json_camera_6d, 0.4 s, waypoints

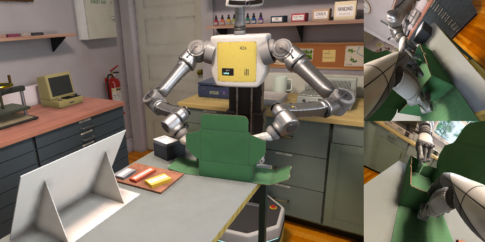R 104 185 1444, 33 92 20, 71 -10 -70, 0, tips 19 45 122, 19 61 124, 6 49 68, -11 46 59. L 291 174 1372, -25 96 8, 90 27 -36, 28, tips 15 -20 122, 17 -81 123, 7 -47 81, -11 -44 71. Base. Camera 637, -5 -95 -30
{"right": {"position": [0.104, 0.185, 1.444], "rotation": [0.622, -0.367, 0.691, 0.712, -0.103, -0.695], "gripper": 0.000, "thumb": [0.019, 0.045, 0.122], "index": [0.019, 0.061, 0.124], "middle": [0.006, 0.049, 0.068], "ring": [-0.011, 0.046, 0.059]}, "left": {"position": [0.291, 0.174, 1.372], "rotation": [0.367, 0.015, 0.930, 0.895, 0.267, -0.357], "gripper": 0.028, "thumb": [0.015, -0.020, 0.122], "index": [0.017, -0.081, 0.123], "middle": [0.007, -0.047, 0.081], "ring": [-0.011, -0.044, 0.071]}, "base": [0.000, 0.000, 0.000]}

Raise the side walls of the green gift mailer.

{"right": {"position": [0.105, 0.195, 1.449], "rotation": [0.623, -0.387, 0.679, 0.710, -0.085, -0.699], "gripper": 0.000, "thumb": [0.020, 0.056, 0.118], "index": [0.021, 0.048, 0.118], "middle": [0.007, 0.049, 0.068], "ring": [-0.011, 0.047, 0.060]}, "left": {"position": [0.253, 0.166, 1.405], "rotation": [0.366, 0.016, 0.930, 0.895, 0.266, -0.357], "gripper": 0.027, "thumb": [0.015, -0.021, 0.122], "index": [0.017, -0.081, 0.123], "middle": [0.007, -0.047, 0.080], "ring": [-0.011, -0.044, 0.071]}, "base": [0.000, 0.000, 0.000]}
